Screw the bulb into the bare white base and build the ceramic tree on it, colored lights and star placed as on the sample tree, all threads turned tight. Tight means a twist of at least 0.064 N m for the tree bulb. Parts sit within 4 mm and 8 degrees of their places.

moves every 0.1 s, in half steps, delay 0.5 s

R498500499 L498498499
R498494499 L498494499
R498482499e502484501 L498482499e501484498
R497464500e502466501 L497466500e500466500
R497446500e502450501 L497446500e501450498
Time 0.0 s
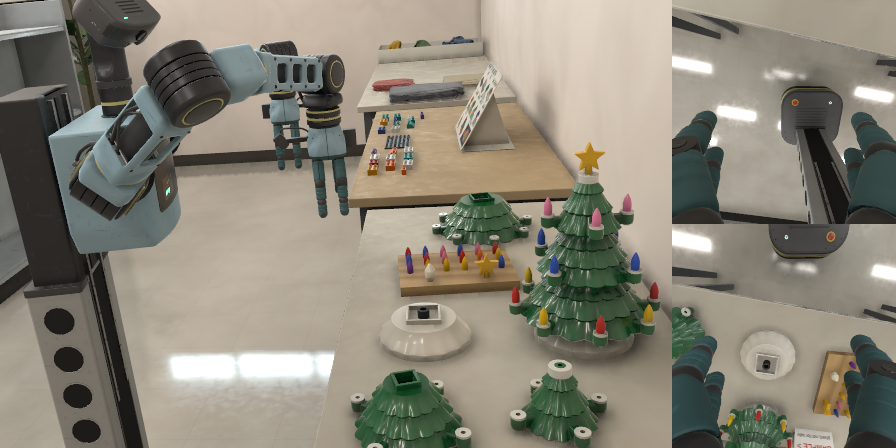C520 R490592545500600500493500600112t519434631i519566631m481566631r481434631e447529482 L466592628500600500507500400112t519566631i519434631m481434631r481566631e423549690

R496432499e499442502 L497432500e501442498
R498434499e499442502 L498434499e502442497
R498440499e502444501 L498440499e502444497
R498444499e502446501 L497444498e501444498
R498446499e502446501 L498446499e501446498
R497446500e502448501 L497446498e501446498
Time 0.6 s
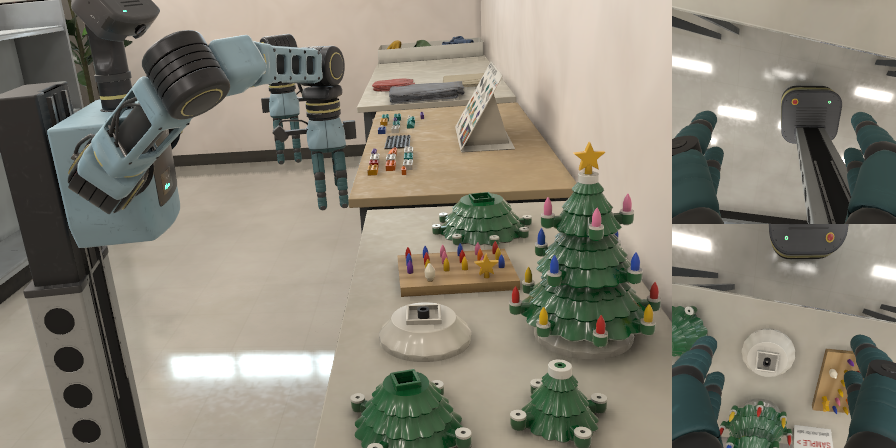C520 R490588545500600500493500600112t519434631i519566631m481566631r481434631e447524482 L466587628500600500507500400112t519566631i519434631m481434631r481566631e423545690

R497448500e502448501 L497448498e503448500
R497452500e504450501 L497452500e502448501
R498466499e504456501 L497466500e502458501
hold
hold
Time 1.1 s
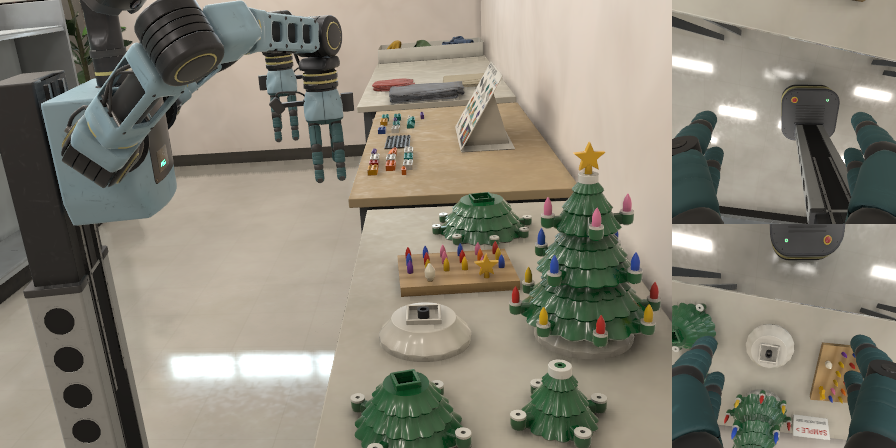C520 R490575545500600500493500600112t519434631i519566631m481566631r481434631e447513482 L466575628500600500507500400112t519566631i519434631m481434631r481566631e423533690

L498496499
hold
hold
B503499497
B510497487
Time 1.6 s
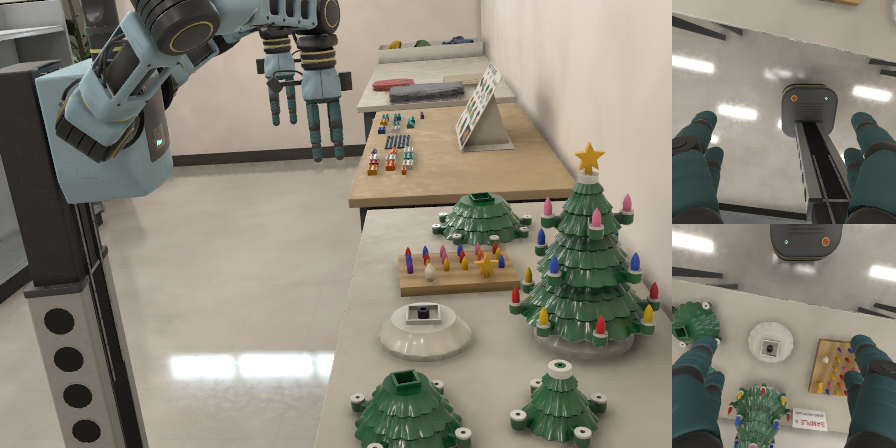C520 R490567545500600500493500600112t519434631i519566631m481566631r481434631e447504482 L466567628500600500507500400112t519566631i519434631m481434631r481566631e423524690

R500500497 B521493473
B531489460
B540485449
B546483442
B549481438
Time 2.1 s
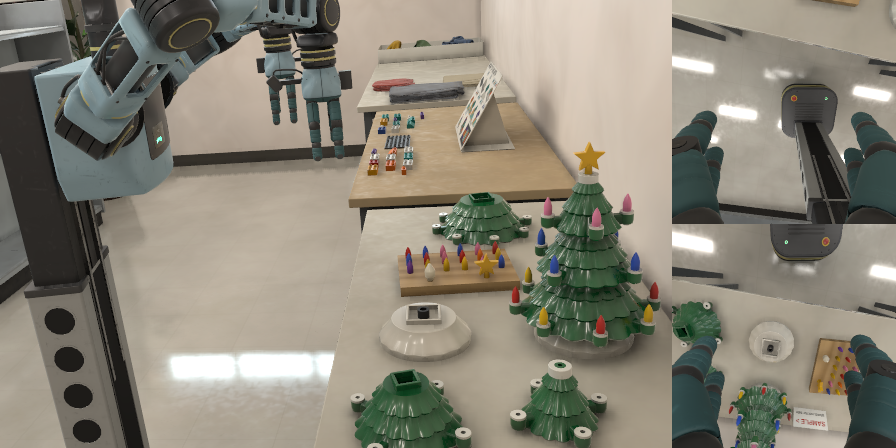C520 R491567543500600500495500600112t519434631i519566631m481566631r481434631e447503480 L468566627500600500505500400112t519566631i519434631m481434631r481566631e427524689

B548481437
B545482440
B541485447
B534488457
B524492469
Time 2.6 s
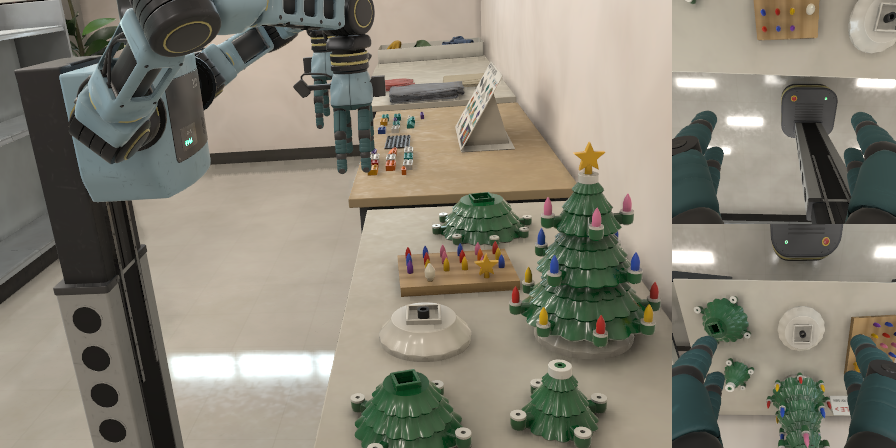C520 R505567518500600500511500599112t519434631i519566631m481566631r481434631e450504466 L496567604499600500489500401112t519566631i519434631m481434631r481566631e460524676

B513495483
hold
hold
hold
hold
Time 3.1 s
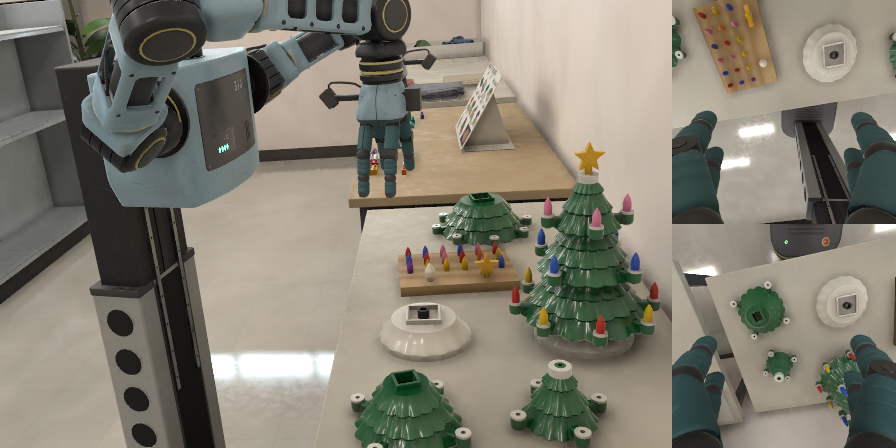C520 R514567486500600501531500595112t519434631i519566631m481566631r481434631e450503445 L522567572499600500469500405112t519566631i519434631m481434631r481566631e503524649

hold
hold
hold
hold
hold
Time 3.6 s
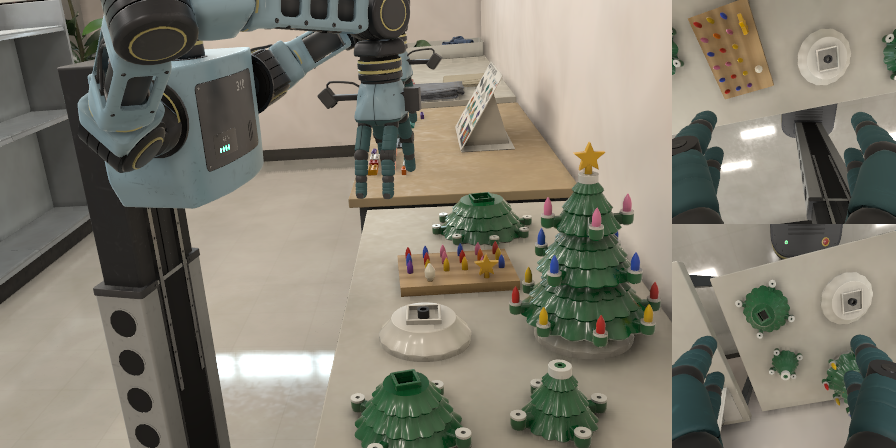C520 R513567484500600500532500595112t519434631i519566631m481566631r481434631e449503442 L523566571500600500468500405112t519566631i519434631m481434631r481566631e509524644

hold
hold
R494498495500480500500t500506500i500494500m500494500r500506500 L500522503500482500500t500494500i500506500m500506500r500494500
R487496490500458500500t500512500i500488500m500488500r500512500 L502546507500462500500t500488500i500512500m500512500r500488500
R478502486500430500500t500512500 L505578514500440500500t500488500i500512500m500512500r500488500
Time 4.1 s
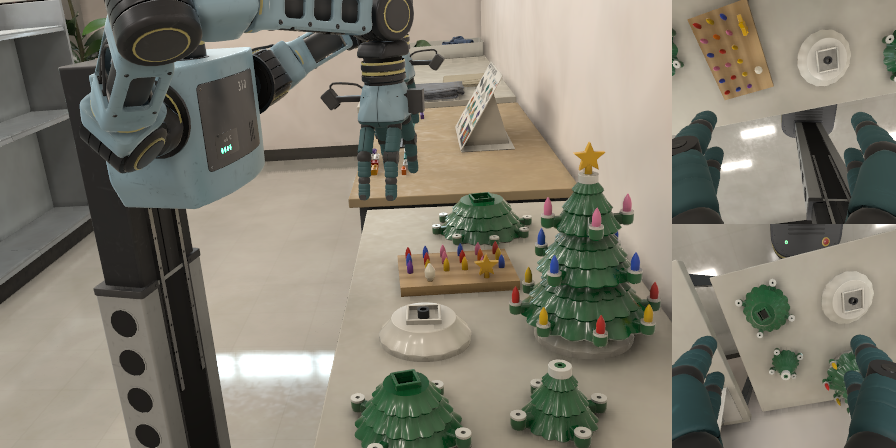C520 R513567484500600500532500595112t519434631i519566631m481566631r481434631e449503443 L524567570500600500468500405112t519566631i519434631m481434631r481566631e509524644

R473508482500410500500t500511500i500489500m500489500r500511500 L509602517500424500500t500489500i500511500m500511500r500489500
R469518479500394500500t500511500i500489500m500489500r500511500 L513616520501416498500t500489500i500511500m500511500r500489500
R465524476500388500500t500511500i500489500m500489500r500511500 L514624518501412498500t500489500i500511500m500511500r500489500
R462528474500384500500t500511500i500489500m500489500r500511500e471534465 L515628519500410497500t500489500i500511500m500511500r500489500e499536512
R459530471500384500500t500511500i500489500m500489500r500510500 L517630518500410497500t500489500i500511500m500511500r500489500
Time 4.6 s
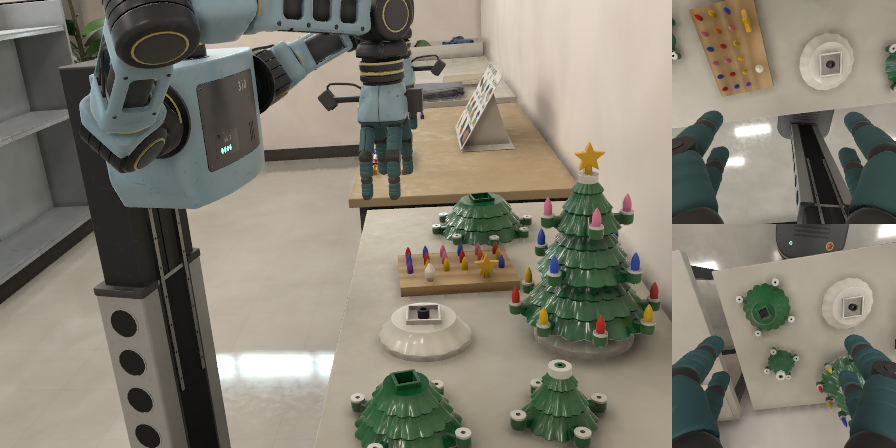C520 R513567483500600500520500598099t519443631i519558632m481558632r481442632e449504442 L524571571500600500479500402099t519557631i519442631m481442631r481558631e509525644

R455532470500382500500t500511500i500489500m500489500r500511500 L519630522500412497500t500489500i500511500m500511500r500489500
R453534469500382500500t500512500i500489500m500489500r500511500 L519630522498412499500t500488500i500511500m500511500r500489500
R450536467499382502500t500505500i500489500m500489500r500511500 L523630523498414499500t500493500i500512500m500512500r500488500
R450536464497382500500t500505499i500495499m500495499r500505499e453542469 L523630523500414497500t500495500i500505500m500505500r500495500
R449536461498384499500i500495499m500495499r500506499e448542473 L525628524501416498500t500496500i500506500m500506500r500494500
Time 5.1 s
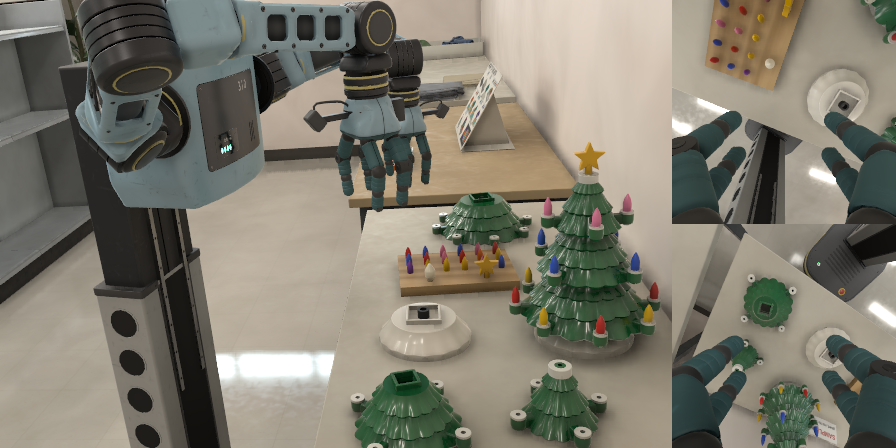C520 R507571478500600500450500586067t519459631i519543632m481543632r481457632e445510435 L528594574499600500536501407067t519541631i519457631m481457631r481543631e508533647

R449538458500384500500t500508498i500491498m500491498r500509498e444544475 L522624524501420498500t500496499i500505499m500505499r500495499
R448538456500382500500t500501500i500497500m500497500r500503500e440548477 L519606522500434497500t500489497i500516496m500516496r500484496
R448540453499382502500t500506499i500490498m500490498r500510498 L514582518500450497500t500499500i500502500m500502500r500498500
R450542450499382502500t500498501i500502501m500502501r500498501 L509552512500470497500
R452542448499382502500t500498501 Lt500505501
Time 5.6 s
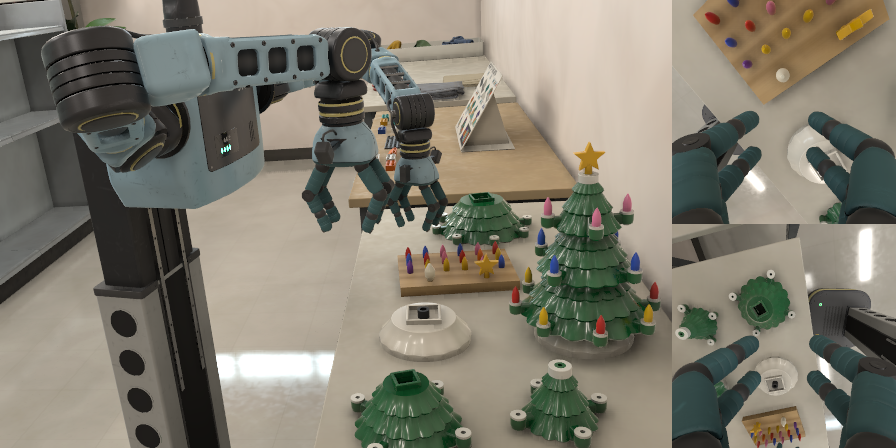C520 R498578472500600500403500523042t519472631i519529631m481529631r481470631e436519428 L532620578499600500582501443041t519528631i519471632m481471632r481529632e509540647

R451544445500382500500
R454544442500382500500
R457546442500382500500
R461546440497382500500
R463548439497382500500
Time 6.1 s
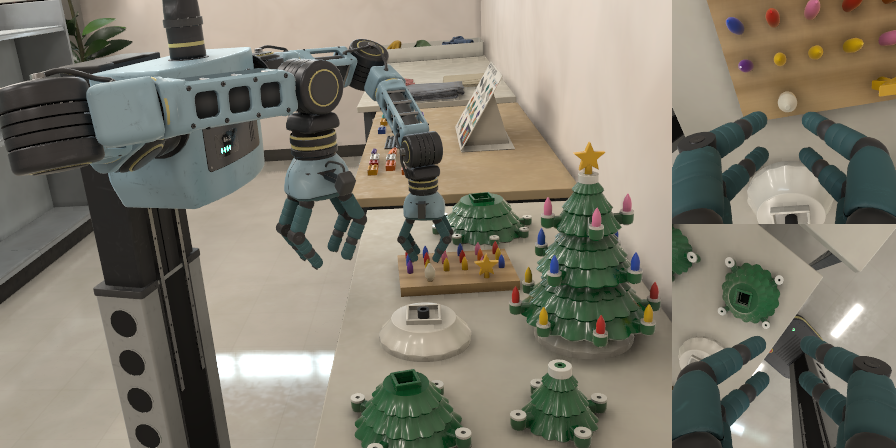C520 R488586462500600500416500446031t519476630i519523630m481523630r481477630e424529423 L535638582500600500598500478031t519524631i519477631m481477631r481523631e512546645

R468550440498382499500
R471552440498384499500
R474554442498388499500
R478554450497402500500
R484548462499422502500
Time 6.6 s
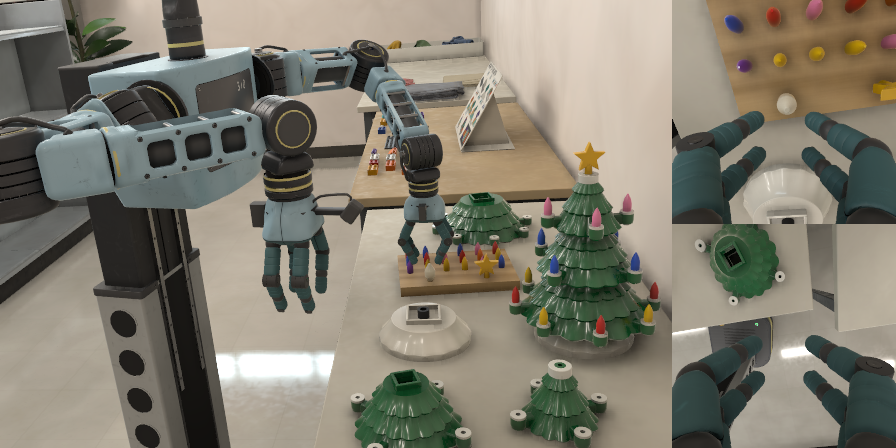C520 R480595450500600501481501402036t519474631i519526631m481526631r481474631e410540422 L536639582500600500598500479034t519525631i519475631m481475631r481525631e512547645

R488532476499450502500
hold
R495506496
hold
hold
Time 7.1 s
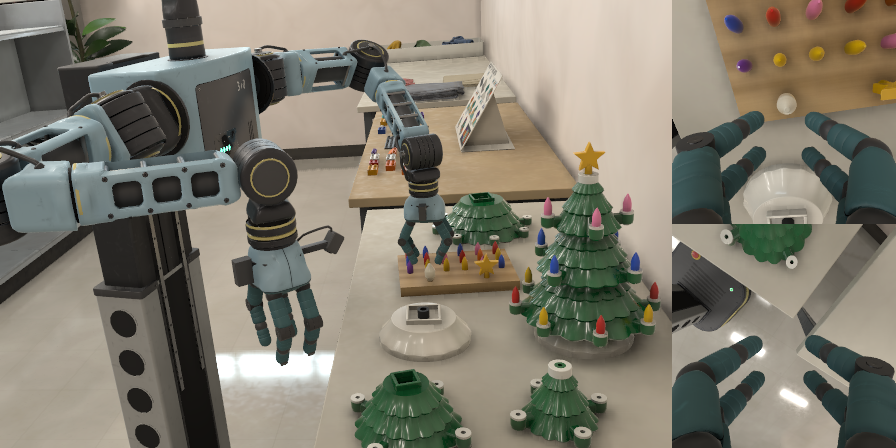C520 R475607438500600500557500418036t519474631i519526631m481526631r481474631e400547424 L536639582500600500598500479034t519525631i519475631m481475631r481525631e512547644

hold
hold
hold
R499498502
R498498503 L496498502
hold
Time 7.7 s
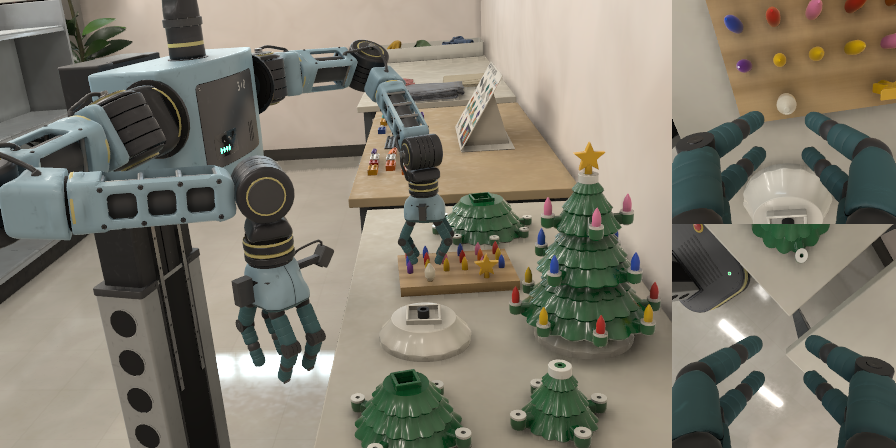C520 R474609437500600500566500425036t519474631i519526631m481526631r481474631e399547425 L536639582500600500598500479034t519525631i519475631m481475631r481525631e512547644

hold
R499498502
R499498502
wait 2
L503504500
L504510498
L504524498
L504536498e512508484
L503548500e515514477
L500550500e514514478
L499546502
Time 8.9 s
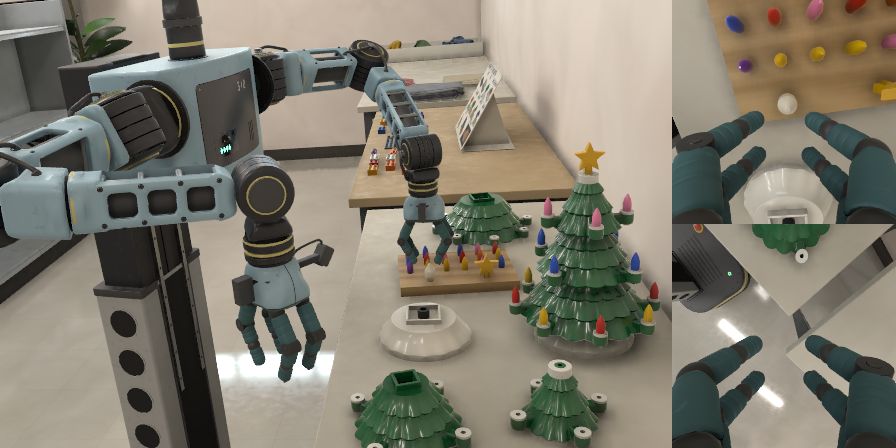C520 R474609437500600500566500425036t519474631i519526631m481526631r481474631e399547425 L536639582500600500598500479034t519525631i519475631m481475631r481525631e512547645

L497534500
L498520503
hold
hold
L499500502
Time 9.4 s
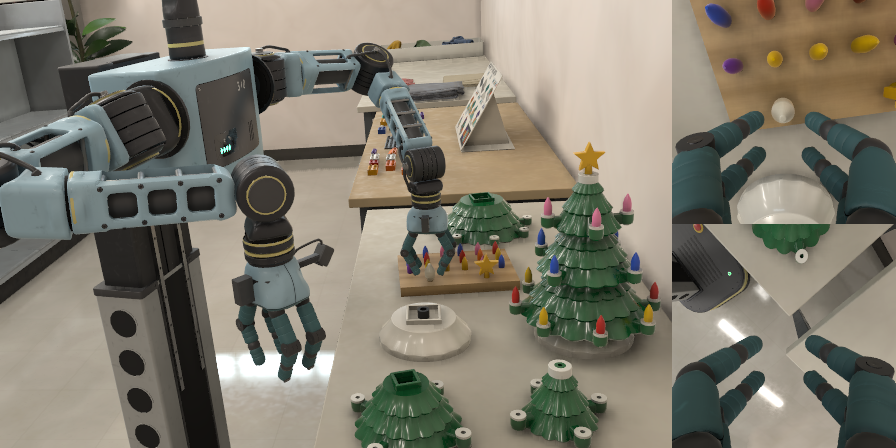C520 R474609437500600500566500425036t519474631i519526631m481526631r481474631e399547425 L537646581500600501598500479034t519525631i519475631m481475631r481525631e514549641

hold
hold
Lt500489501i500511500m500511500r500489500
L497500500500502500500t500497500i500506499m500506499r500494499
Lt500497500i500505500m500505500r500495500
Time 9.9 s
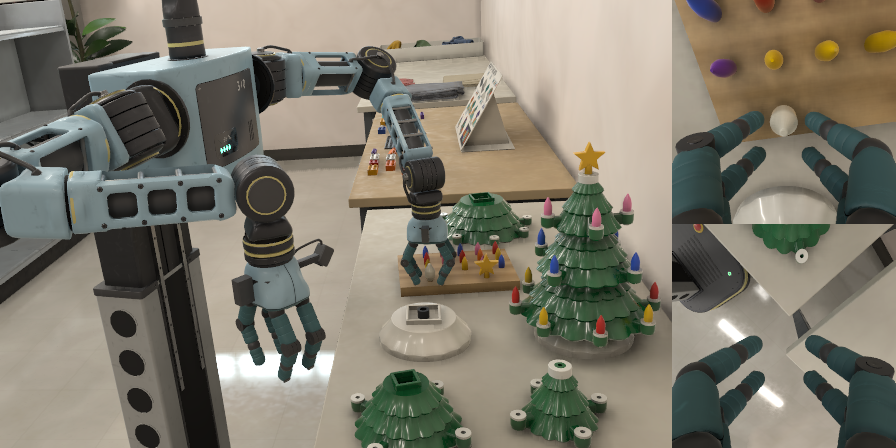C520 R474609437500600500566500425036t519474631i519526631m481526631r481474631e399547425 L536651581500600500598500479034t519525631i519475631m481475631r481525631e515551640

L499500502500500500500t500498499i500502499m500502499r500498499
L499498502t500492498i500509497m500509497r500491497
Lt500496500i500504500m500504500r500496500
Lt500499500i500501500m500501500r500499500
L499496502t500496498i500509497m500505498r500495498
L499488502t500490496i500516493m500513494r500488494
L499474502t500488495i500519491m500516493r500484493
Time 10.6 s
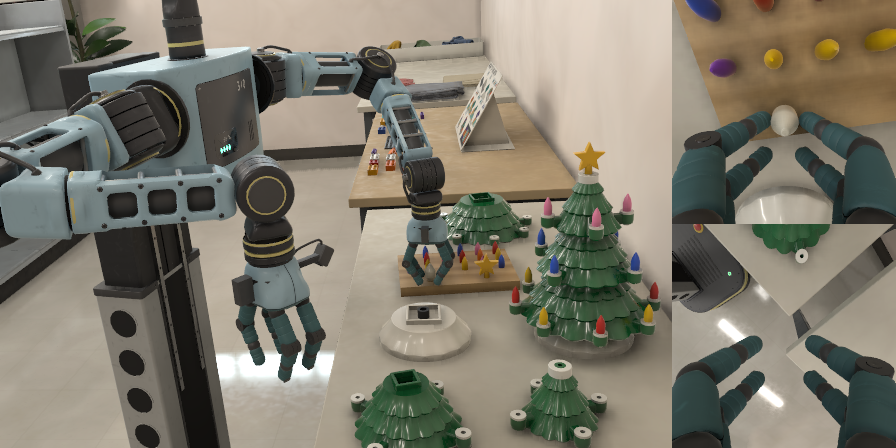C520 R474609437500600500566500425036t519474631i519526631m481526631r481474631e399547425 L536651581500600500598500479022t519520631i519482631m481482631r481518631e515551640

L499456502t500489496i500518492m500511495r500489495
L497442498500498500500t500488496i500519493m500508497r500492497
L497438488500490500500
L494440468500480500500
L492446438500462500500
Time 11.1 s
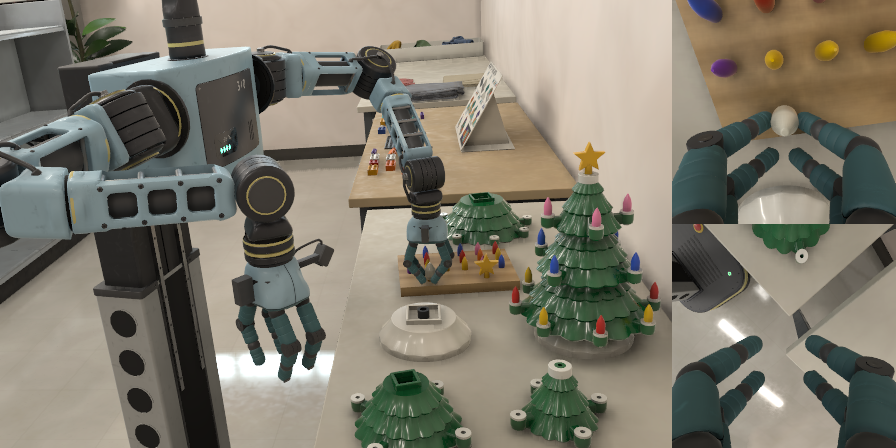C520 R474609437500600500566500425036t519474631i519526631m481526631r481474631e399547425 L536650581500600500598500479016t519517630i519484630m481493627r481508627e515550640

L489450409500446500500e539488439
L487458389499434502500e548488418
L485464378499428502500
L483470374499424502500
L480476374500422500500
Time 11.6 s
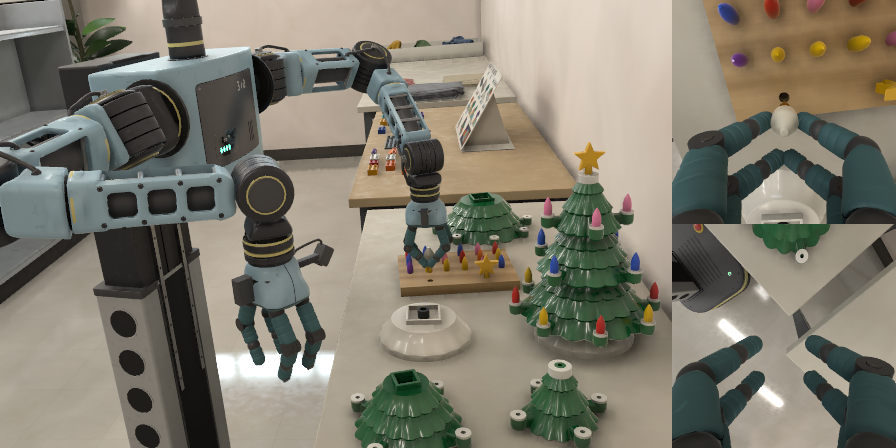C520 R474609437500600500566500425036t519474631i519526631m481526631r481474631e399547425 L536640580500600500599500483016t519516630i519484631m481494627r481506627e514547642

L482486375498422499500
L481494380498424499500
L482506395497432500500
L484516415497444500500
L488518443498462499500
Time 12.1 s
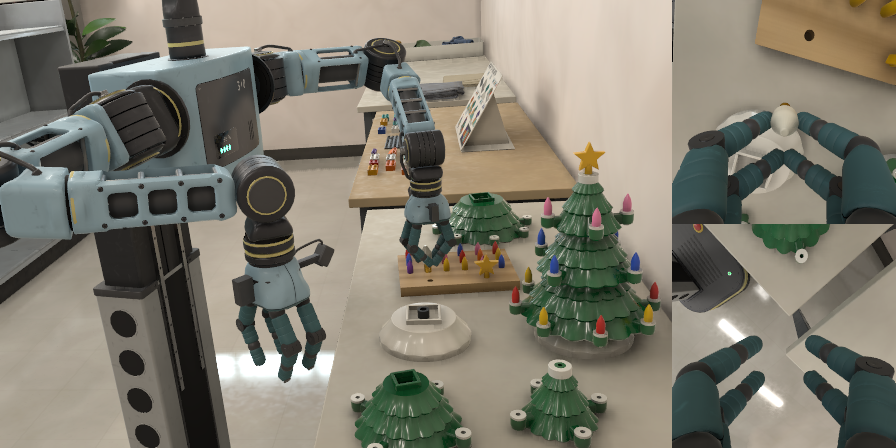C520 R474609437500600500566500425036t519474631i519526631m481526631r481474631e399547425 L534632559500600501597500526016t519516630i519484631m481494627r481506627e522545627

L494516468498476499500
L495510486
hold
hold
L499500502498500499500
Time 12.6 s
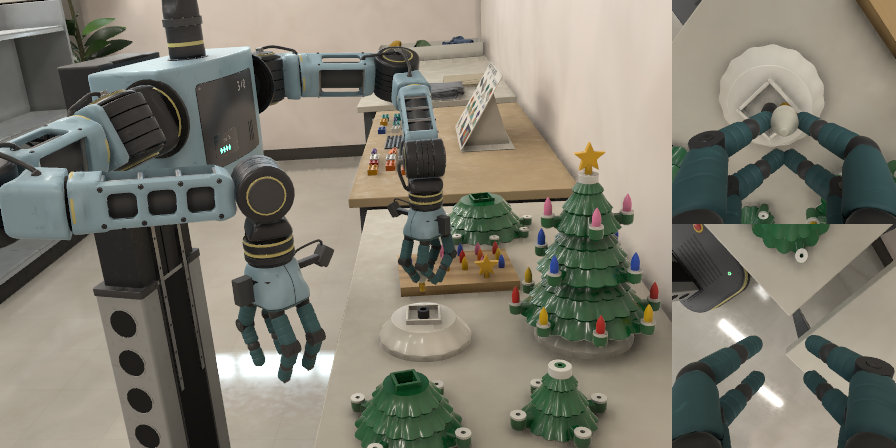C520 R474609437500600500566500425036t519474631i519526631m481526631r481474631e399547425 L531631536499600501573500568016t519516630i519484631m481494627r481506627e527549607

hold
Lt500489496i500519491m500508496r500492496
L500500503
L502504501
L504508501
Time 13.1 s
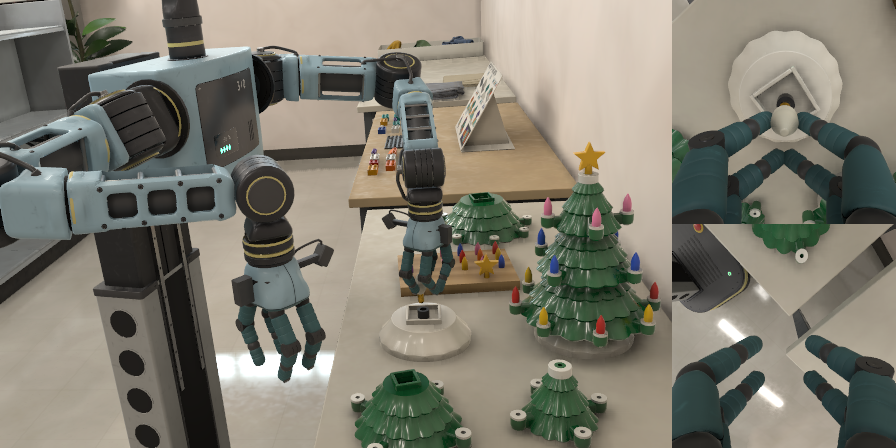C520 R474609437500600500566500425036t519474631i519526631m481526631r481474631e399547425 L531633532500600500565500576016t519516630i519484631m481494627r481506627e527551603

L503514500
L503516500
L502518501
L499518502
L499516502
L499514502
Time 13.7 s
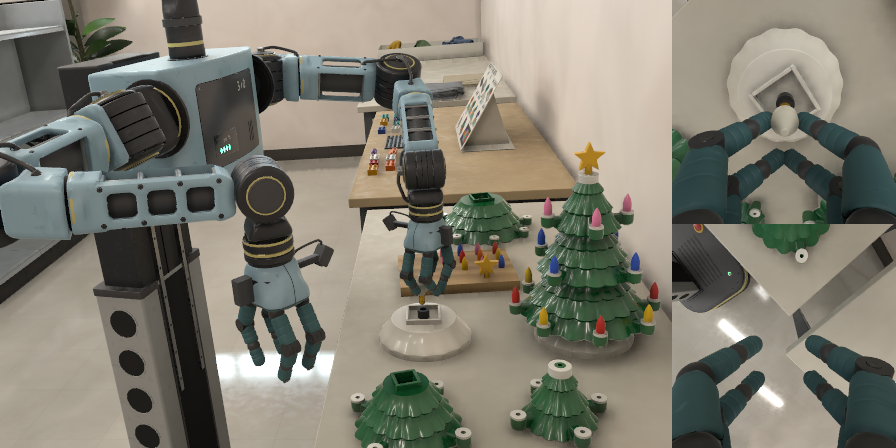C520 R474609437500600500566500425036t519474631i519526631m481526631r481474631e399547425 L531634531500600500565500576016t519517630i519485631m481494627r481506627e527551603

L500510503
hold
hold
L499500502
hold
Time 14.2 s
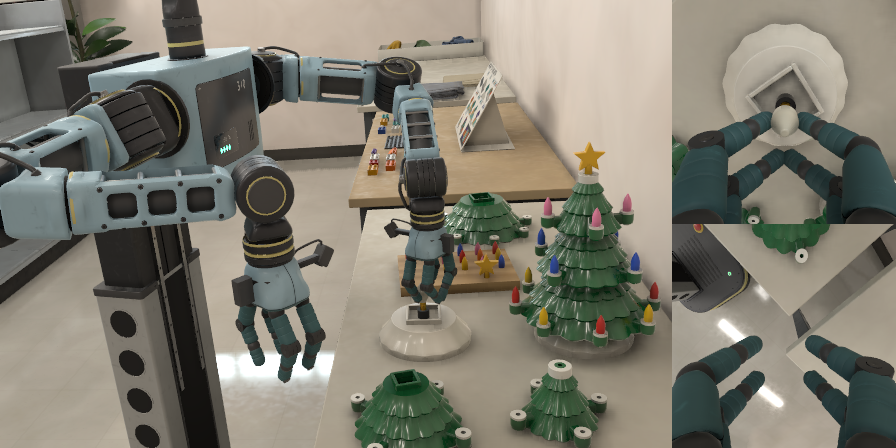C520 R474609437500600500566500425036t519474631i519526631m481526631r481474631e399547425 L531638531500600500565500576016t519517630i519485631m481494627r481506627e526553602

hold
L496500499500522500500e501494496
L492500497500548500500
L486500495500584500500
L482500494500614500500
L478500496500632500500
L478502499500640500500e500490493
